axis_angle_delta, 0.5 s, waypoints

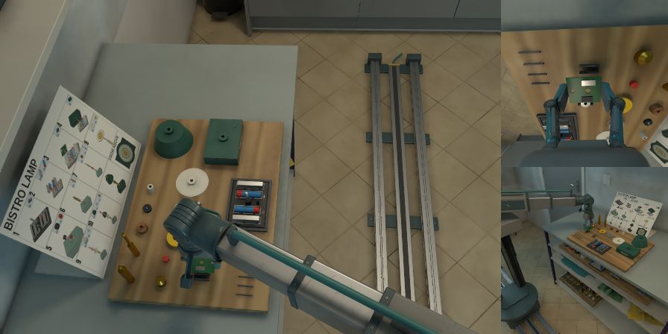R 362 655 81, 0 0 -100, -2 100 0, 55. Base. Camera -57 397 1218, 52 13 -85, 12 -99 -8

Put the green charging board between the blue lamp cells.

position: 16.5 -7.6 4.6; rotation: -0.97 0.19 -0.16 0.1; gripper: 4.5
base: 0.0 0.0 0.0
